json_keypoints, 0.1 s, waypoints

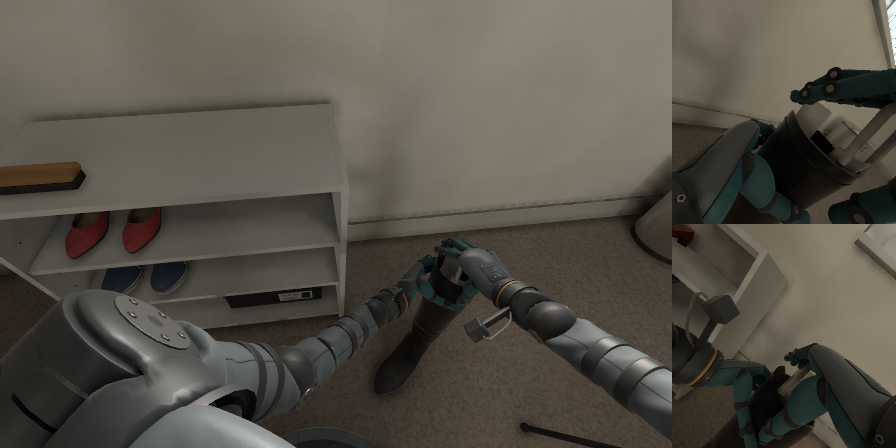R 532 70 467, 23 35 -91, 52 75 41, 96, tips 15 -12 123, 21 106 124, 4 106 125, -12 107 122, -28 104 102. L 567 68 391, 58 -75 -31, -79 -61 0, 96, tips 15 19 118, 21 -107 124, 4 -104 125, -12 -103 122, -28 -101 104. Camera 114 48 1033, 51 40 -76, 62 -79 0
{"right": {"points": [505.0, 28.1, 575.8, 502.6, 26.2, 442.5, 562.4, 113.1, 490.6], "thumb": [15.0, -12.1, 123.1], "index": [21.1, 105.7, 124.2], "middle": [4.0, 106.3, 125.3], "ring": [-11.7, 106.6, 121.6], "little": [-28.1, 104.4, 102.2]}, "left": {"points": [498.0, 158.4, 428.1, 521.3, 32.6, 390.7, 613.4, 103.1, 390.8], "thumb": [15.4, 19.2, 118.3], "index": [21.0, -107.5, 123.5], "middle": [4.2, -104.1, 125.4], "ring": [-12.3, -102.5, 122.5], "little": [-28.0, -101.4, 103.9]}}

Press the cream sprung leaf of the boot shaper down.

{"right": {"points": [503.9, 26.5, 594.2, 501.9, 23.5, 460.9, 562.3, 110.3, 508.6], "thumb": [14.9, -12.0, 123.1], "ring": [-13.7, 107.6, 121.6]}, "left": {"points": [497.7, 157.5, 426.3, 521.8, 32.0, 389.5, 612.6, 101.2, 390.4], "thumb": [14.4, 6.1, 122.5], "index": [20.0, -94.2, 126.6], "middle": [4.2, -100.2, 125.1], "ring": [-12.3, -99.5, 123.1], "little": [-27.8, -101.6, 104.2]}}
